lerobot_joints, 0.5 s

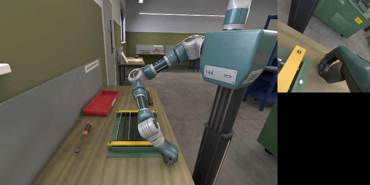R joints 53 32 -98 95 93 -60 -88, 313 -9 11, 1 -1 -100, -79 61 -2, 0, tips 15 38 124, 24 54 125, 6 52 125, -10 43 55, -22 42 51. Torso joints 878. Base. Camera 669 304 553, -47 -80 -38, -86 50 2
{"j1.pos": 52.7, "j2.pos": 32.2, "j3.pos": -97.7, "j4.pos": 94.7, "j5.pos": 93.1, "j6.pos": -60.4, "j7.pos": -87.8, "grip.pos": 0, "thumb_x.pos": 14.8, "thumb_y.pos": 38.1, "thumb_z.pos": 123.8, "index_x.pos": 23.7, "index_y.pos": 53.5, "index_z.pos": 125.1, "middle_x.pos": 5.6, "middle_y.pos": 51.9, "middle_z.pos": 125.4, "ring_x.pos": -10.2, "ring_y.pos": 43.1, "ring_z.pos": 55.5, "little_x.pos": -21.8, "little_y.pos": 41.6, "little_z.pos": 50.9, "t1.pos": 878.1, "forward.pos": 0.0, "left.pos": 0.0, "turn_left.pos": 0.0}

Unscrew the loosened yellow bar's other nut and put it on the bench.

{"j1.pos": 52.7, "j2.pos": 32.1, "j3.pos": -97.7, "j4.pos": 94.7, "j5.pos": 93.1, "j6.pos": -60.5, "j7.pos": -87.8, "grip.pos": 6, "thumb_x.pos": 14.6, "thumb_y.pos": 34.7, "thumb_z.pos": 124.2, "index_x.pos": 23.9, "index_y.pos": 57.0, "index_z.pos": 125.3, "middle_x.pos": 5.6, "middle_y.pos": 54.2, "middle_z.pos": 125.4, "ring_x.pos": -10.3, "ring_y.pos": 43.5, "ring_z.pos": 55.2, "little_x.pos": -21.0, "little_y.pos": 40.7, "little_z.pos": 51.7, "t1.pos": 878.1, "forward.pos": 0.0, "left.pos": 0.0, "turn_left.pos": 0.0}
